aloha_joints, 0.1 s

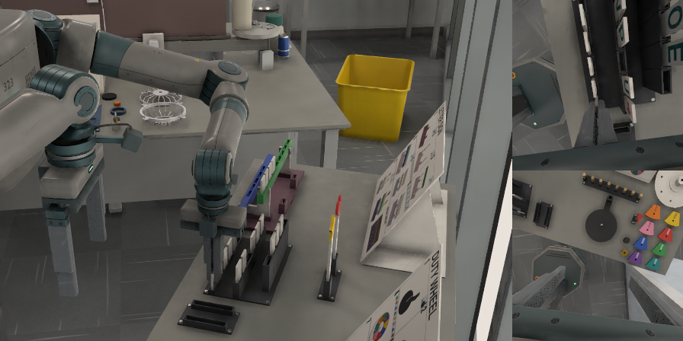R joints 105 79 -81 138 -70 103 -118, 363 -382 333, 0 0 -100, 0 -100 0, 128. L joints 74 16 -96 106 72 -84 -8, 499 -6 44, 0 0 -100, 99 -17 0, 4. Torso joints 735. Base. Camera 682 -1197 921, -7 88 -46, 100 9 2
[1.289, 0.288, -1.684, 1.850, 1.254, -1.464, -0.143, 0.03, 1.834, 1.374, -1.413, 2.415, -1.221, 1.803, -2.054, 1.00, 0.735, 0.000, 0.000, 0.000]

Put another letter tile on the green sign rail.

[1.324, 0.294, -1.657, 1.881, 1.295, -1.496, -0.130, 0.00, 1.834, 1.374, -1.413, 2.416, -1.221, 1.803, -2.054, 1.00, 0.735, 0.000, 0.000, 0.000]
